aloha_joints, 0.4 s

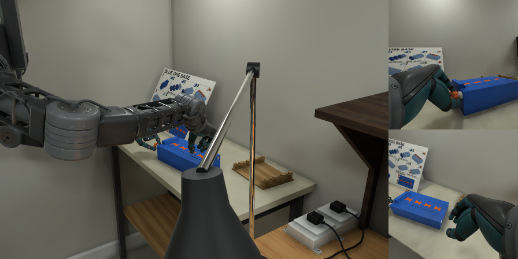R joints 72 54 -81 91 90 -43 19, 609 -184 144, -14 35 -93, 93 36 0, 20, tips 15 29 124, 24 64 125, 6 64 125, -10 40 66. L joints -12 10 -20 111 -36 -22 74, 535 106 53, 65 -41 -64, -76 -33 -56, 8, tips 15 -29 124, 16 -58 125, 7 -45 62, -11 -43 56. Torso joints 428. Base. Camera 271 -1178 595, 29 89 -34, 95 -31 0
[-0.207, 0.179, -0.348, 1.944, -0.635, -0.385, 1.300, 0.08, 0.015, -0.029, 0.124, 0.016, -0.058, 0.125, 0.007, -0.045, 0.062, -0.011, -0.043, 0.056, 1.257, 0.935, -1.418, 1.593, 1.563, -0.753, 0.328, 0.21, 0.015, 0.029, 0.124, 0.024, 0.064, 0.125, 0.006, 0.064, 0.125, -0.010, 0.040, 0.066, 0.428, 0.000, 0.000, 0.000]

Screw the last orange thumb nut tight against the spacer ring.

[-0.206, 0.180, -0.349, 1.942, -0.638, -0.387, 1.305, 0.07, 0.016, -0.028, 0.124, 0.016, -0.060, 0.125, 0.006, -0.045, 0.062, -0.011, -0.043, 0.055, 1.257, 0.936, -1.418, 1.594, 1.563, -0.754, 0.328, 0.22, 0.015, 0.029, 0.124, 0.024, 0.064, 0.125, 0.006, 0.064, 0.125, -0.010, 0.040, 0.066, 0.428, 0.000, 0.000, 0.000]
